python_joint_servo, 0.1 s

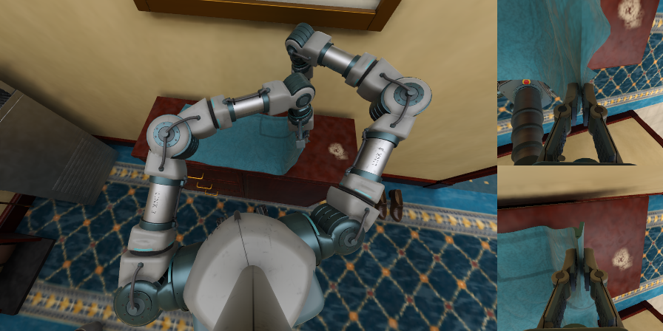R joints 127 44 -119 81 -86 100 -124, 558 -397 1053, -1 -38 -93, -43 -83 35, 6. L joints 116 -19 -88 69 119 -74 63, 337 -295 1060, -15 -32 -94, -39 -85 35, 4. Torso joints 301. Base. Head -16 68. Camera 92 -21 1578, 36 -10 -93, -28 -96 0
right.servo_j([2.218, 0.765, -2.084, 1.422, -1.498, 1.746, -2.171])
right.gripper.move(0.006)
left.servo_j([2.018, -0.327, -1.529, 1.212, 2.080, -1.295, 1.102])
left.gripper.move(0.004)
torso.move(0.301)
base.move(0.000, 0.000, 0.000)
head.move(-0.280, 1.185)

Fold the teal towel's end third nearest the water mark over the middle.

right.servo_j([2.202, 0.757, -2.077, 1.417, -1.489, 1.735, -2.161])
left.servo_j([2.013, -0.309, -1.539, 1.239, 2.071, -1.293, 1.107])
left.gripper.move(0.000)
